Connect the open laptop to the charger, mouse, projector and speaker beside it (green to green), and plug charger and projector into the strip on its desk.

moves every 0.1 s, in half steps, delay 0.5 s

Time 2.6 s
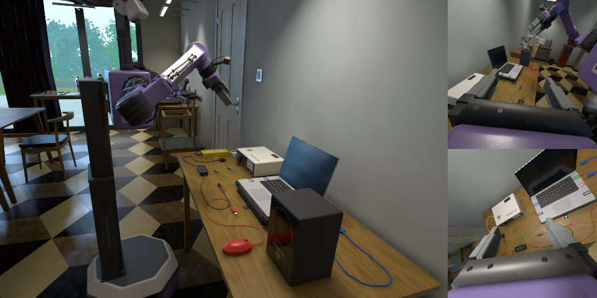C518 R506538524558575530506533406094e432538447 L461555629548508412412504452094e361517701

B498500419
B498500416
B497500413
B497500412
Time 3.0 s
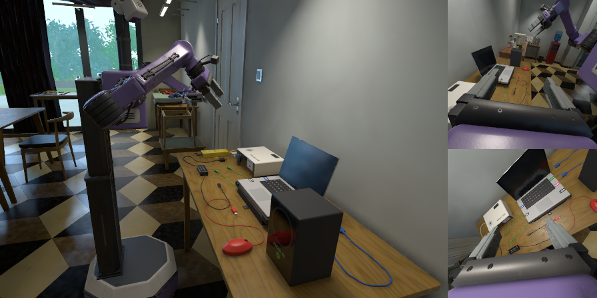C518 R496538502563575520489533406094e409538439 L470555612532508406405504468094e384517701

R497500499 B497500410
B497500411
L499500498 B497500412
B497500415
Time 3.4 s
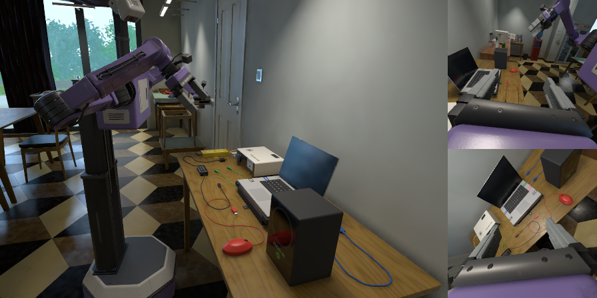C518 R476538475566575505468533411094e378538434 L477555589509508401400504491094e414517695

B497500418
B497500422
B498500427
L501500503 B498500434
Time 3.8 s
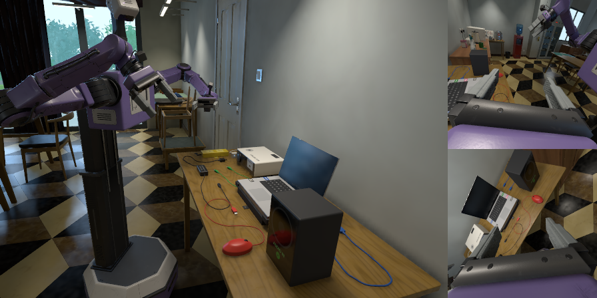C518 R449538452565575488447533422094e344538437 L478554562484508402401504516094e443517681

R502498501 B498500441
B498500449
B499500456
R502500501 B499500466
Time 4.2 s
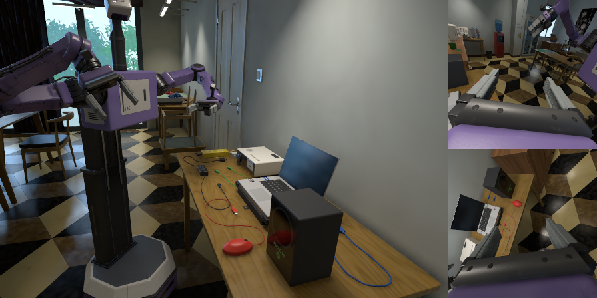C518 R424538440561575476433533434094e321538444 L474555542465508407406504535094e461517667

B499500475
R504500501 L502500501 B499500484
R504500501 L503500503 B501500492
B507500498
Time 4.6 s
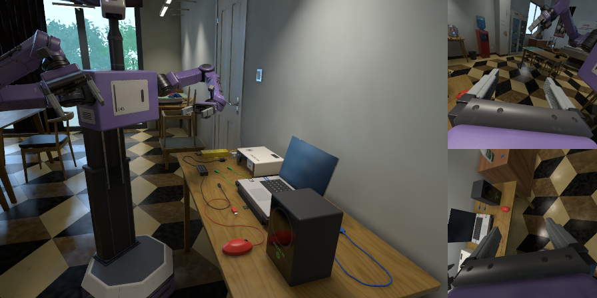C518 R401538433556575466422533446094e297538457 L467555525450508414414504551094e478517648

B518500500
R505502498 B532500499
L506504494 B546500498
B556500498
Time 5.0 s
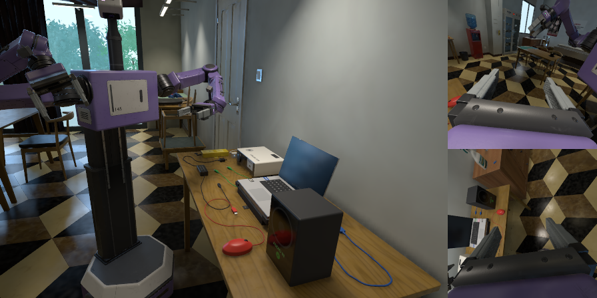C518 R393538432554575463420533451094e291538461 L465555520445508417417504555094e482517642

B563500497
B567500496
B568500495
B565500496
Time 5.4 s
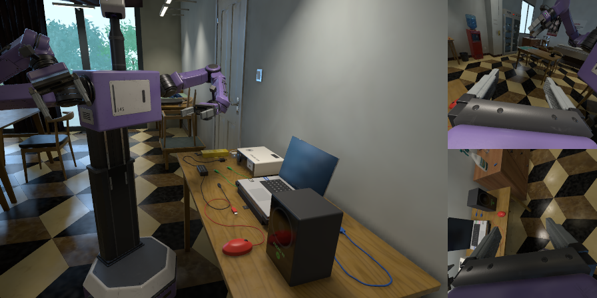C518 R401537426554575462420533451094e300538455 L473554514445508417417504555094e492517635

B559500496
B551500496
B540500497
B526500498
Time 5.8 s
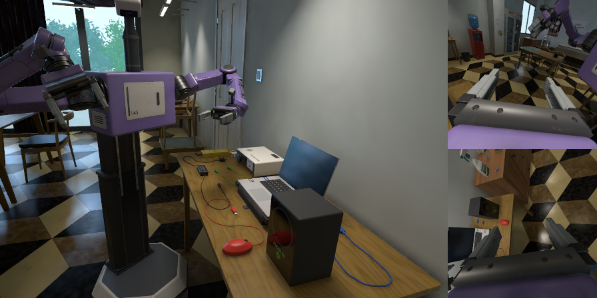C518 R419538411554575462419533452094e315538443 L492555498444508417417504556094e507517622

B512500500
B503500503
B499500511
B499500522
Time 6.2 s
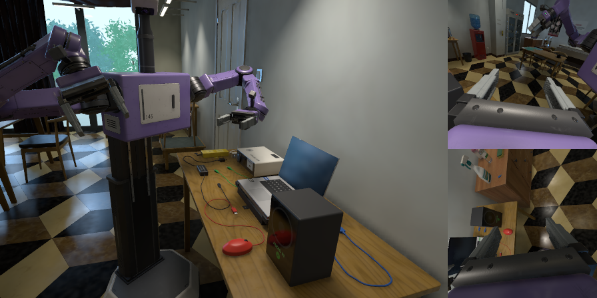C518 R437538396553576462418533453094e333538429 L510555483443508418418503557094e527517606

R504500499 B500500533
L506502500 B501500542
R506500500 B500500549
B500500557
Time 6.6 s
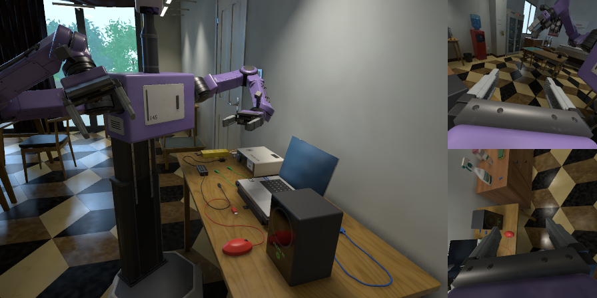C518 R440538393553575462419533452094e338538425 L513555480443508418418504557094e533517602

R498498504 B500500564
L498498504 B500500571
B500500577
B500500581
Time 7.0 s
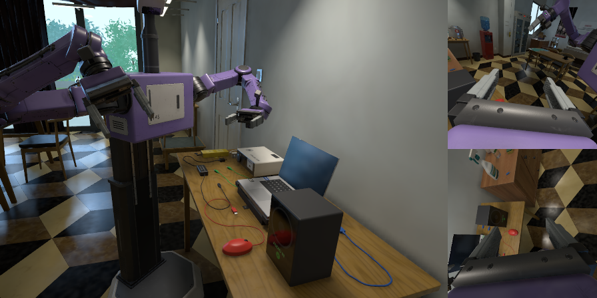C518 R456538396557575468425533443094e351538416 L518555491453508412412504547094e524517614

R502500501 B500500585
B500500587
B500500589
B500500589
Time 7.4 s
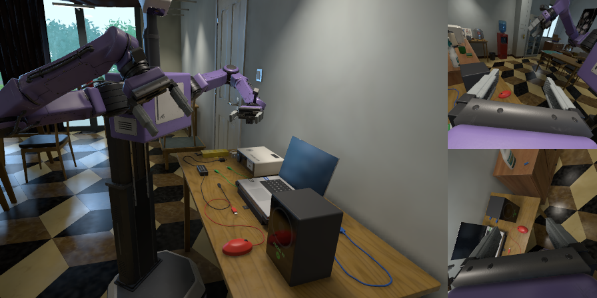C518 R480538406562575479437533430094e374537405 L523555511471508405405504529094e505517633

B500500588
B500500586
B500500583
B500500579
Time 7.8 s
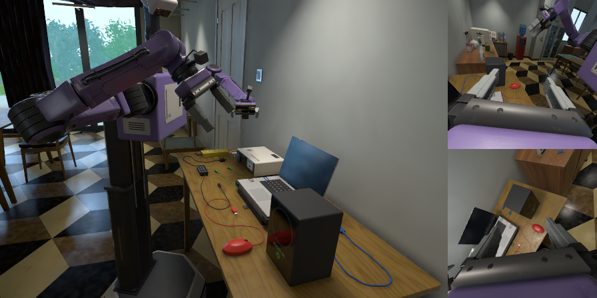C518 R508538424566575495455533417094e405537398 L525555537495508400400504506094e478517651

B500500574
B500500567
B500500560
B500500553
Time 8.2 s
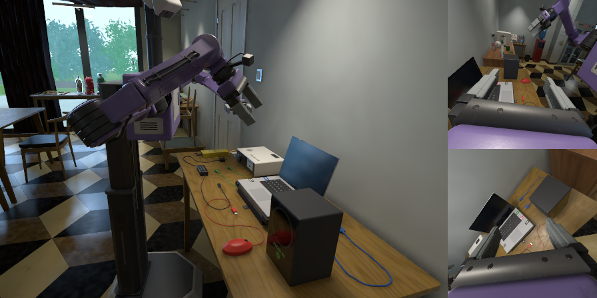C518 R531538449565575511477533409094e437537398 L520555562519508402402504482094e447518661

B500500545
R500500498 L500500498 B500500536
B500500526
R499500496 B500500517
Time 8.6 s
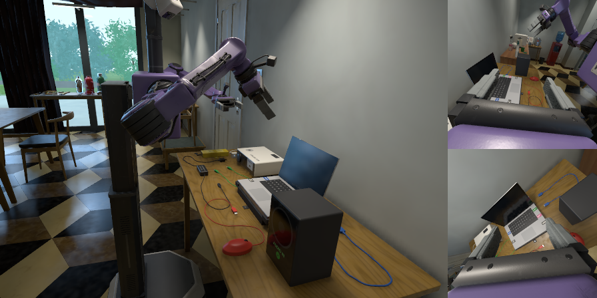C518 R543538470562575522493533406094e457537403 L513555579535508407406504465094e427518664

L501500496
hold
hold
hold
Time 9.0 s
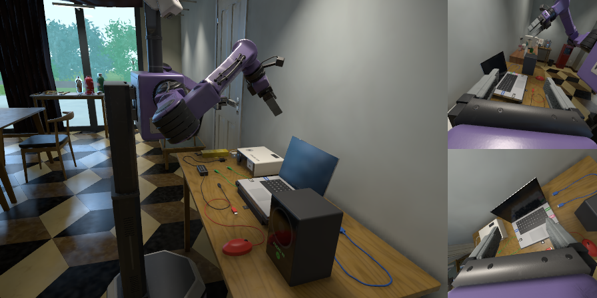C518 R550538486559575529505533406094e475537410 L506555591547508412412504453094e407518664

hold
hold
R507514507497508507500
R514534514494518515486
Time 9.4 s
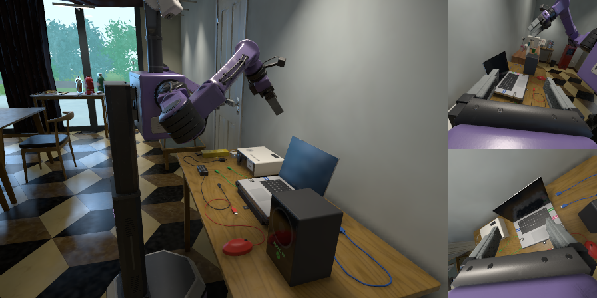C518 R550538487558575530506533406094e477538410 L505555591548508413412504452094e405517664

R522570527488534528500
R526604539484550541489
R518636544483564549500
R504656544483572551490
R483668537488574546500
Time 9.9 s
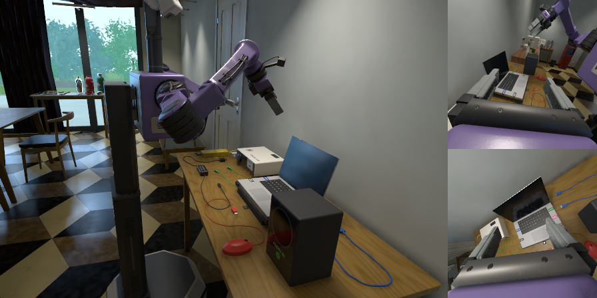C518 R550538487558576530506533406094e477537410 L505555591548508413412504452094e405517664

R464672529491574536491
R444670518491570523500
R433668510492568513492
R421662501489562506500
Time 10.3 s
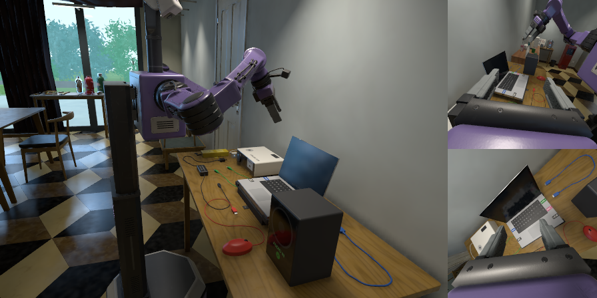C518 R554554493545589510475523406060e496531417 L505555591548508413412504452094e405517664

R412658494486560498500e533542532
R403652488481556495500e538546537
R396648482477554493500e543554546
R392640477473550494500e546558554
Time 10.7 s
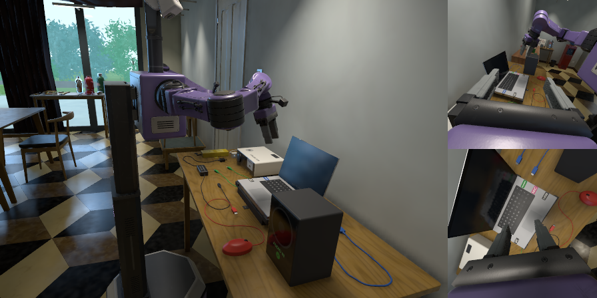C518 R550577497529595492441511420050e505532423 L505555591548508413412504452094e405517664

R391634473471546494500
R403620473475536495500
R420606479479528497500
R447580485488518498500
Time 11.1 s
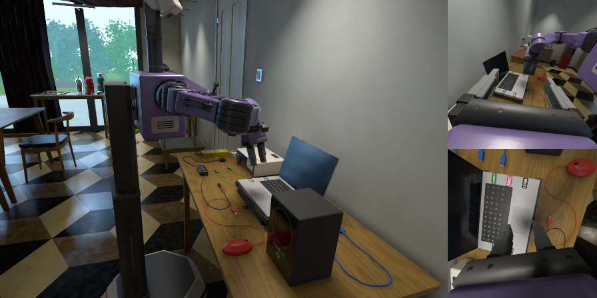C518 R536604496522594475417505445042e512539429 L505555591548508413412504452094e405517664

R471556492
R487532496498504500500
R496518499
hold
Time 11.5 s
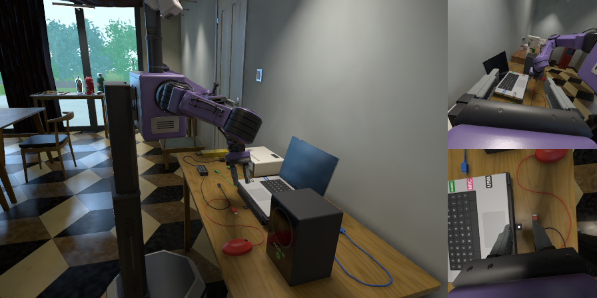C518 R521624493517589457406501465042e518549438 L505555591548508413412504452094e405518664

hold
hold
hold
R501510496
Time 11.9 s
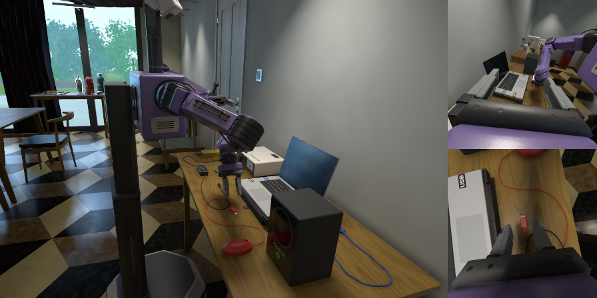C518 R516633491515587452404501471042e519553441 L505555591548508413412504452094e405518664

R503522492
R504540485
R505554481
R506558483
R506556485
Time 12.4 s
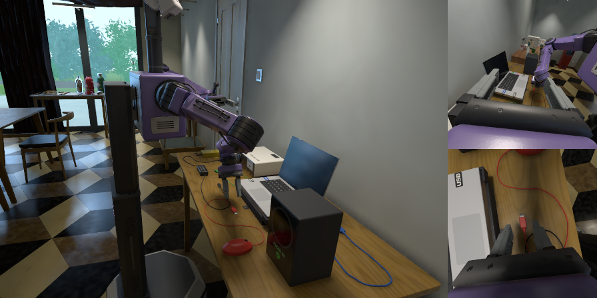C518 R515634491515587452404500471042e519553441 L505555591548508413412504452094e405518664

R503544492
R501532496
R500520498
R500510500
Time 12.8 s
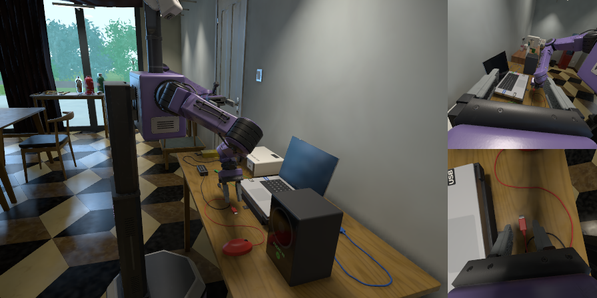C518 R516640489515587452404500471042e518554441 L505555591548508413412504452094e405518664

hold
R500502500500500500488
hold
hold
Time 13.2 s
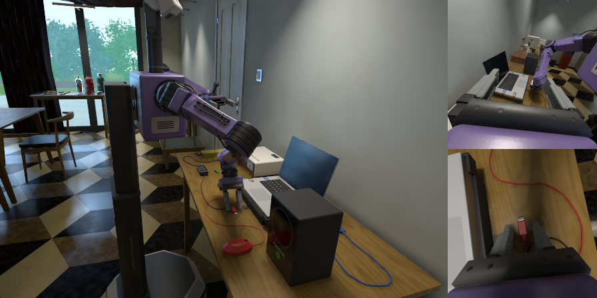C518 R517647488515587452404500471042e517557442 L505555591548508413412504452094e405518664

hold
R502504500500500500470
hold
hold
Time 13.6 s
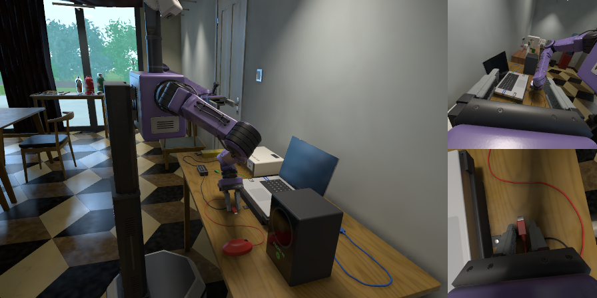C518 R517647488515587452404500471031e517558442 L505555591548508413412504452094e405518664

hold
hold
hold
R501492504
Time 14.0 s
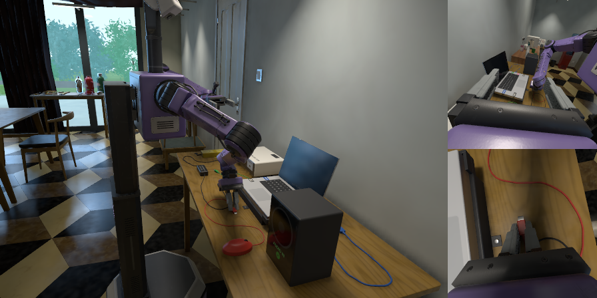C518 R516647488515587452404500471016e517558442 L505555591548508413412504452094e405518664

R497478510
R488458530500502500500
R473444554500504500500
R456446585500508500500
R444460605500510500500e536532594
R440480602500516500500
R443498581498518502500
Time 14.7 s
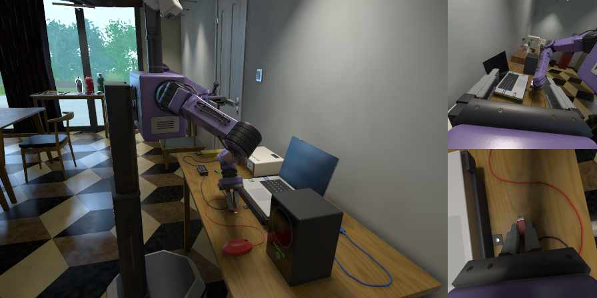C518 R516645489515587452404500471016e518557442 L505555591548508413412504452094e405518664

R455520539500522502500
R469536498500522502500
R482544474502518500500
R491544467500512500500
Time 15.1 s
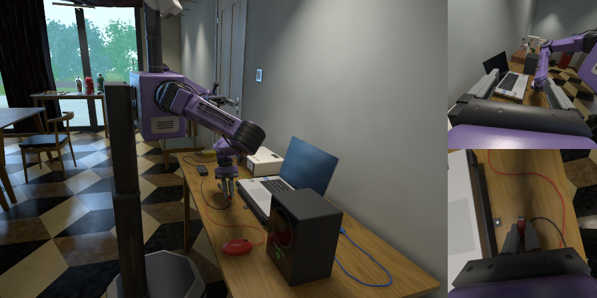C518 R509638502513587451403500475016e523560454 L505555591548508413412504452094e405518664

R496536474
R498526484500504500500
hold
hold
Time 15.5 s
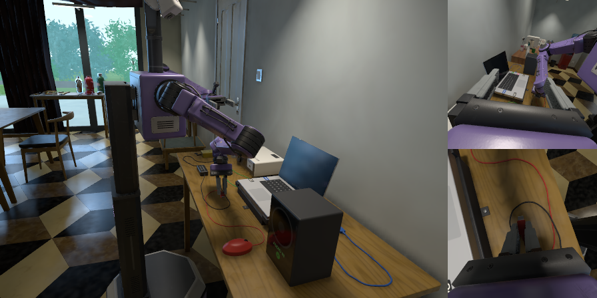C518 R504641507507586450401499485016e523564459 L505555592548508413412504452094e405517664

hold
hold
R500500500500500500513
hold
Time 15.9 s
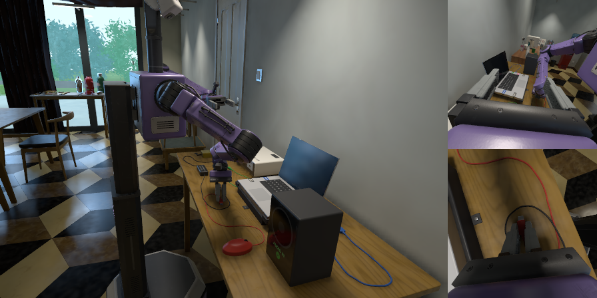C518 R503646503505586450401500489016e521567456 L505555591548508413412504452094e405517664

R500500500
hold
R500498500
R501490504
R499478508500498500500
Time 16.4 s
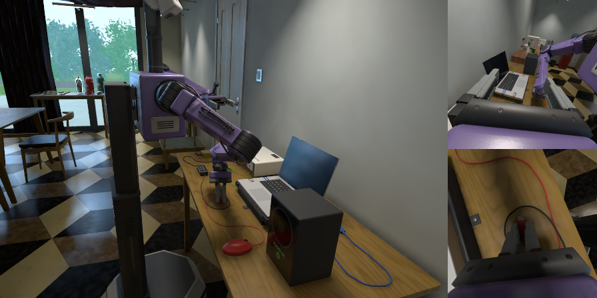C518 R503647503505587450401500490029e520567455 L505555591548508413412504452094e405517664

R503458522500490500500
R507440537500478498500
R521428564501450496500
R532424584501420496503
R543426605503390493500
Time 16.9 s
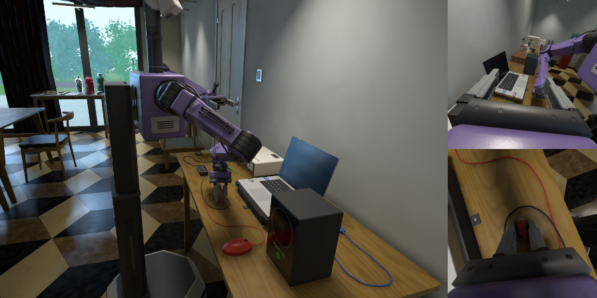C518 R503646503505587450401500490029e521567455 L505555591548508413412504452094e405517664

R547432617503372492500
R542442623503360492500
R536450626503356490500
R526458626503354490500
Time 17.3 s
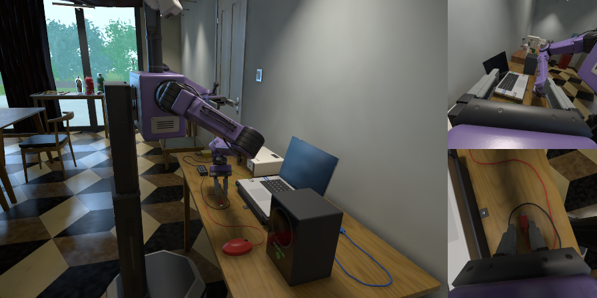C518 R504638509513587452403501476029e526562463 L505555591548508413412504452094e405517664

R518464627503354490503
R508472624503354490500
R499478623503354492500
R491486619505354491500
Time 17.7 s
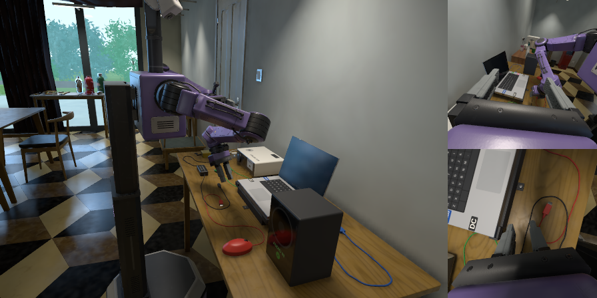C518 R511628526542587472438505422032e532551476 L505555591548508413412504452094e405517664

R482492616505354493500
R473498611505354493500
R467504606505354493500
R460512599505352493500
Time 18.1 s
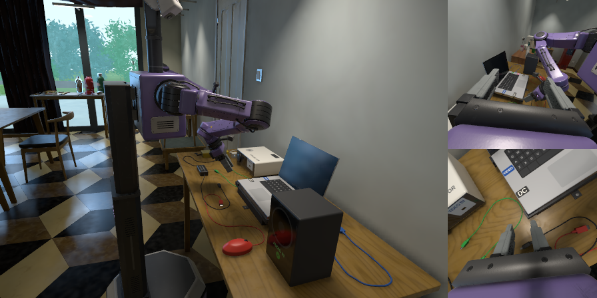C518 R514623546553584511510507401035e533543478 L505555591548508413412504452094e405517664

R453520594505354495500
R449526582507362495500
R448530574508372497500
R456536561508388497500
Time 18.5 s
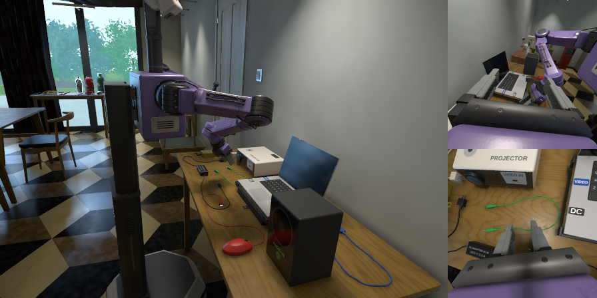C518 R511622563533582546576506436035e533539474 L505555591548508413412504452094e405517664

R467542549505406495500
R479542535503432495500
R489538520
R493528509500480500500
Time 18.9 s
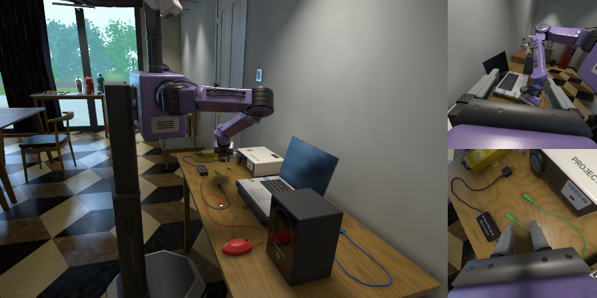C518 R504625577494581558600503506035e533528486 L505555591548508413412504452094e405517664

R498518502500492500500
R498510500
hold
R498502500
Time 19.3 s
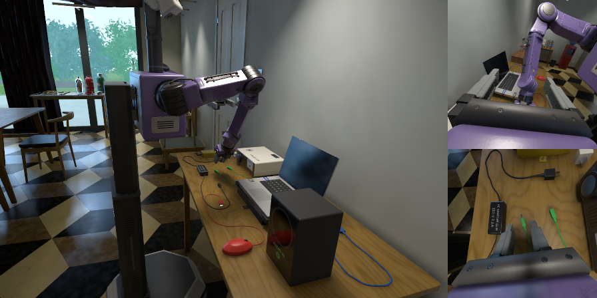C518 R498631584470580552587500549035e526517510 L505555592548508413412504452094e405517664

hold
hold
hold
R497512505
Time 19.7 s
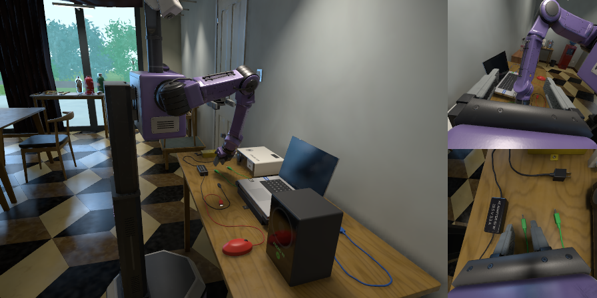C518 R498635585466580549582500557035e523518516 L505555591548508413412504452094e405517664

R494528513
R491550520500502500500
R489564522
R492560517
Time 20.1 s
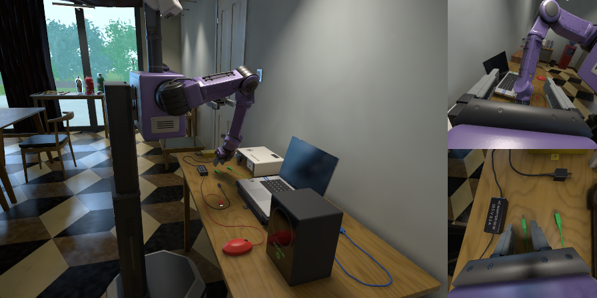C518 R497635585466580549582500557035e523518516 L505555591548508413412504452094e405517664

R495548511
R497528505
hold
hold
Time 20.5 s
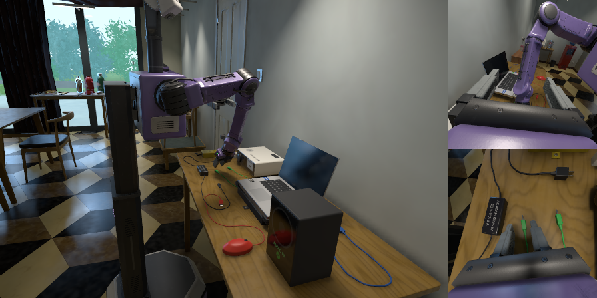C518 R496639587466580549582500557035e523524518 L505555591548508413412504452094e405517664

R500502500500500500491
hold
R500502500500500502474
hold
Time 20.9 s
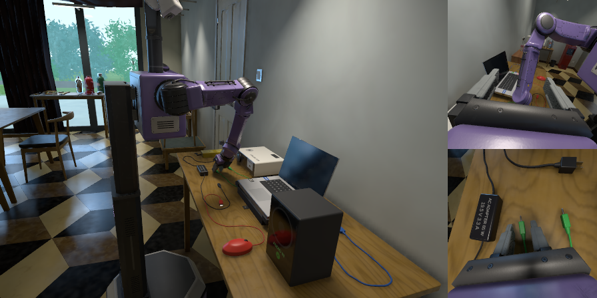C518 R496646588466580550583500556035e523530520 L505555591548508413412504452094e405517664

hold
hold
hold
hold
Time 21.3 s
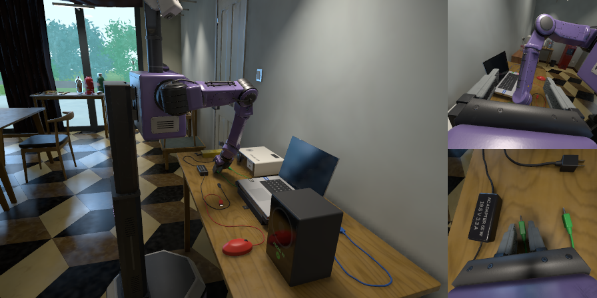C518 R495647589466580550583500556026e523530520 L505555591548508413412504452094e405517664

R502488498500504500500
R503474492500508498500
R504456469498516498500
R499448439495522497500
R493454394493526497500e561508336
R485468353489530495500
R483482323487532496500
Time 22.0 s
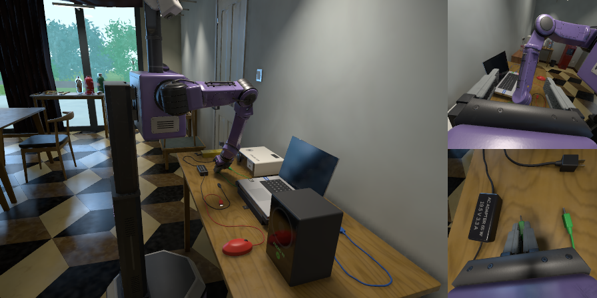C518 R495647588466580550583501556011e523530520 L505555591548508413412504452094e405517664

R483490307485534494500
R490494301485534494500
R498496298485534494500
R514498298485534496500
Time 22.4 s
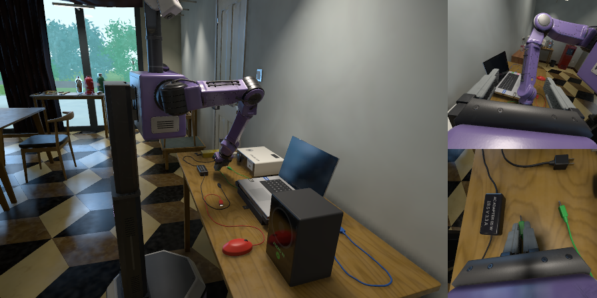C518 R496640579473582551589500546011e532530498 L505555592548508413412504452094e405517664

R528498300486532498500
R536498313486530500500
R539498331488528500500
R540498343490526499500e415422411
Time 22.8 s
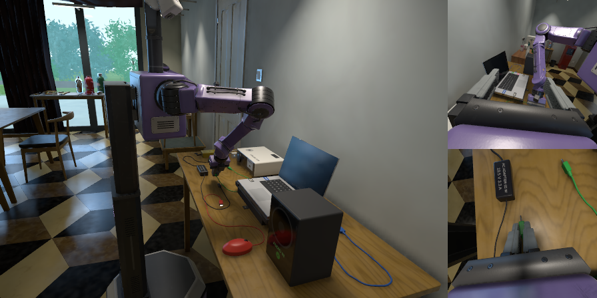C518 R494638550485586549595500530011e532535464 L505555591548508413412504452094e405517664

R541496349490526501500e427412444
R544496344490526501500e437404467
R548492327490528501500e432402475
R548490315490530501500
